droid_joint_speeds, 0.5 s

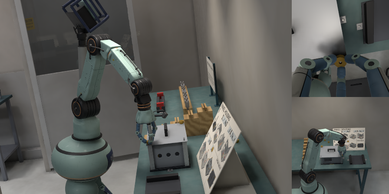R joints 46 17 107 7 51 81, 314 -325 1013, 0 0 -100, -66 -75 0, 19, tips 0 -17 146, 15 10 147, -14 10 146. Torso joints 276. Base. Camera 454 -1988 1636, -7 97 -24, 99 4 -13

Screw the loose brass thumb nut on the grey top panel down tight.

[0.00, 0.00, 0.01, 0.00, -0.01, 2.08, 0.97, 0.000, 0.000, 0.000, -0.002, 0.000, -0.001, 0.000, 0.000, 0.000, 0.000, 0.000, 0.000, 0.000]
